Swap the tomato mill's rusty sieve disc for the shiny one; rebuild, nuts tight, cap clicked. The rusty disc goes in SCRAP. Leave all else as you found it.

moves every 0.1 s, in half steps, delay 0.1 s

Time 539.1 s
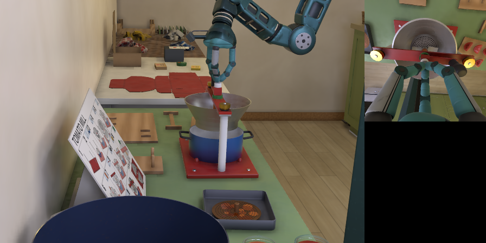C518 R531588634499600500535500594001t500491653i507504653m492505652e594561660

R500492500t500486500i513508500
R503490501
hold
hold
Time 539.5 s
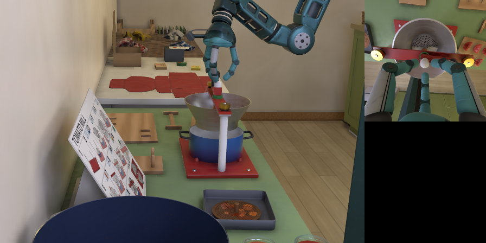C518 R531587634499600500535500594032t500475652i521512652m479512653e594561660

hold
R497504499
R500508500
R500510500
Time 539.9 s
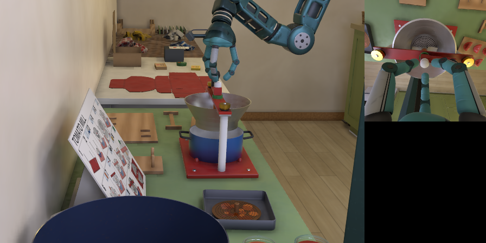C518 R530587634500600500535500594033t500475652i521512652m479512653e594561660

R500514500
R500516500
R502516499
R500512500
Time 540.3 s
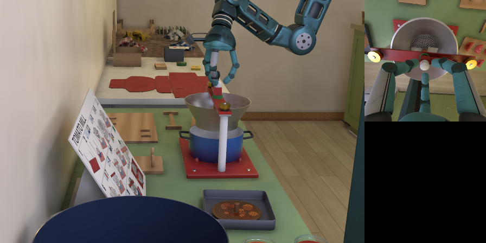C518 R531590634500600500535500594033t500475652i521512652m479512653e595562660

hold
R500502500
R500502500
hold
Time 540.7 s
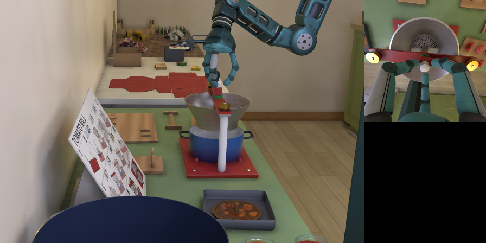C518 R531591634500600500535500594033t500475652i521512652m479512653e596562660

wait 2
Rt500504500i496498500m505497500
hold
Rt500504500i496498500
Rt500504500i496498500m505497499
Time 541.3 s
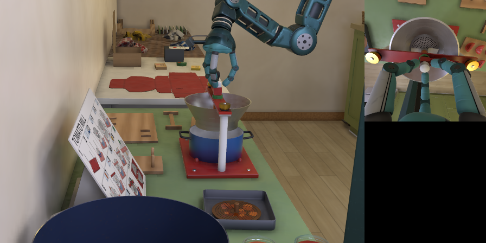C518 R531591634500600500535500594027t500478652i519511652m481511653e596562660

Rt500504500i496498500m505497500
Rt500504500i496498500
Rt500499500i496498500m500500499
Rt500503498i496498498m505497497
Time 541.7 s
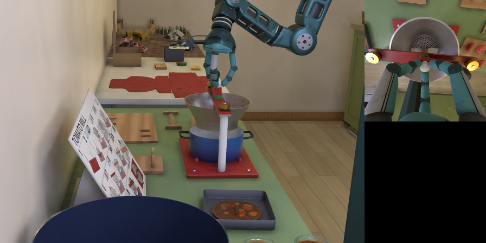C518 R531591634500600500535500594020t500481653i515509653m485509653e596562660

Rt500509496i489494494m512493493
Rt500512495i487493492m515491492
Ri488493493
hold
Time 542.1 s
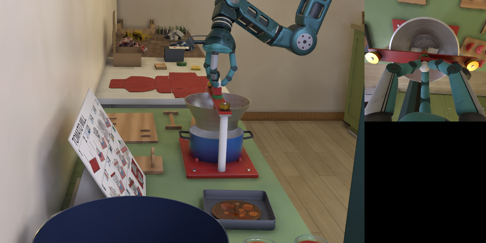C518 R531591634500600500535500594017t500482652i514508652m486508652e596562660

hold
R500498500m513492493
R500496500
hold
R500494500
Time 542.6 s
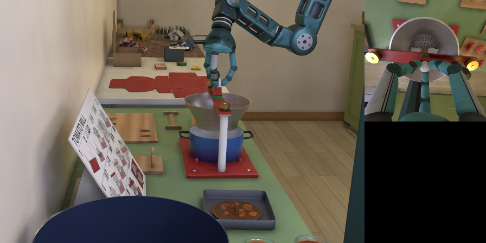C518 R531591634500600500535500594017t500482652i514508652m486508652e596562660

Rt500512494i487492492m515491491
Rt500514494i485491491m517489490
Rt500512494i487492492m515490491
Rt500513494i485491491m516489490
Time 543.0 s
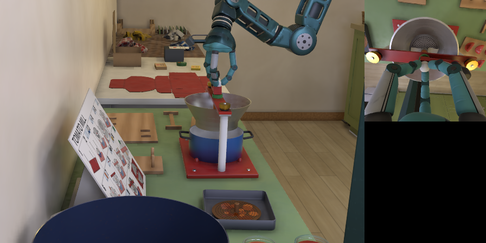C518 R531591634500600500535500594016t500482652i514508652m486508652e596562660

Rt500515493i483490490m518488489
R500502500m518488489
R500504500m518488489
Rm518488489
hold
Rt500510495i489493493m512491493
Rm512491493
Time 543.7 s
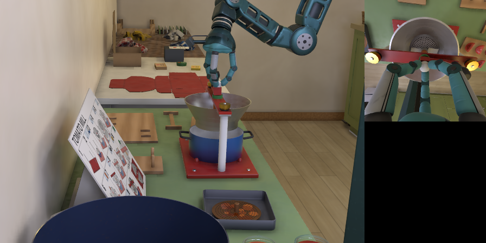C518 R531591634500600500535500594017t500482652i514508652m486508652e596562660

Rt500508496i491495495m509493495
Rt500503499i497498499m503498499
Rt500499500i500500501m499500500
Rt500499500i501500500
Rt500498500i501501500m499501500
Ri502501499m498501499
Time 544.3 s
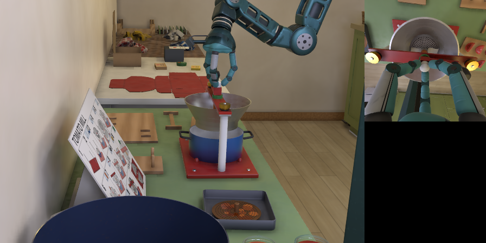C518 R531591634500600500535500594021t500480652i515509652m484509653e596562660

Rt500495500i506503500m494503500
Rt500489500i510506500m489506500
Rt500488500i512507500m488507500
Ri509505500
hold
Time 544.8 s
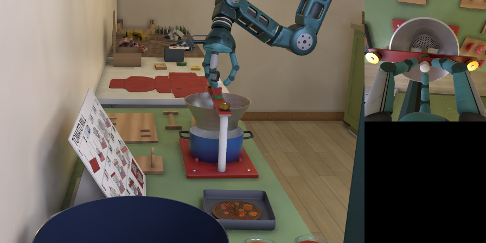C518 R531591634500600500535500594040t500470652i524514652m476514652e596562660

hold
hold
R500498500
R500492500
R500476500
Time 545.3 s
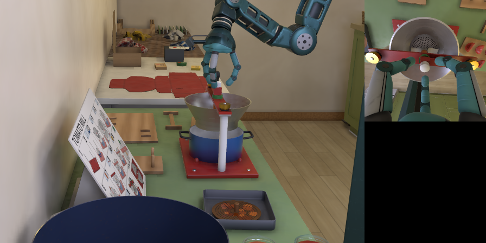C518 R531591634500600500535500594050t500467652i529516652m471517652e596562660

R500460500
R500450500
R500446500
R500444500
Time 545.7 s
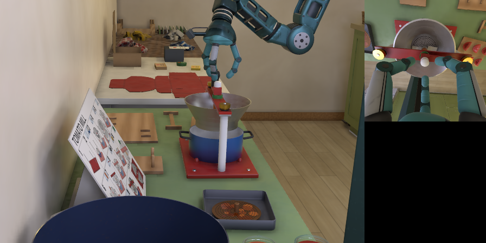C518 R531584634499600500535500594050t500467652i529517652m471517652e593561660

R500446500
R500466500
hold
hold
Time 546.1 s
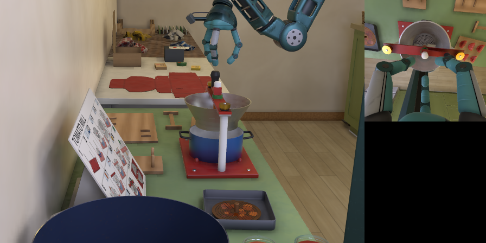C518 R531574634499600500535500594050t500467652i529517652m471517652e587558659

R500500500
hold
hold
hold
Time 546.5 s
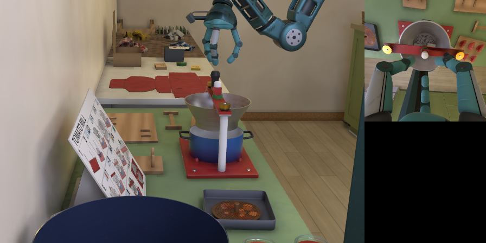C518 R531574634500600500535500594050t500467652i529517652m471517652e587558659

hold
hold
hold
hold
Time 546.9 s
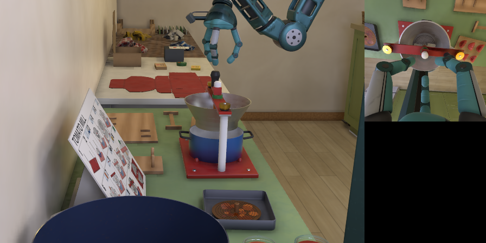C518 R531574634500600500535500594050t500467652i529517652m471517652e587558659

done
